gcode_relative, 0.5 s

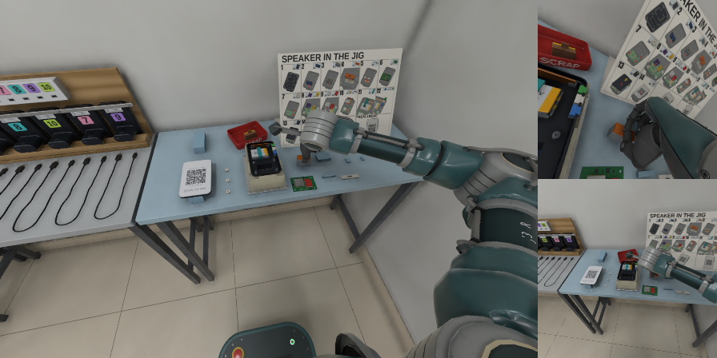R 576 -217 37, 4 -1 -100, 92 -39 4, 0, tips 17 40 106, 20 53 108, 6 44 63, -10 41 56, -22 42 51. Base. Camera 129 -18 497, 63 -11 -77, -18 -98 0

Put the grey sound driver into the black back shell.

G91 G1 X-0.2 Y-0.4 Z33.1 A0.0 B0.0 C0.0 S0.4
M100 (ring) -0.9 1.4 -0.8
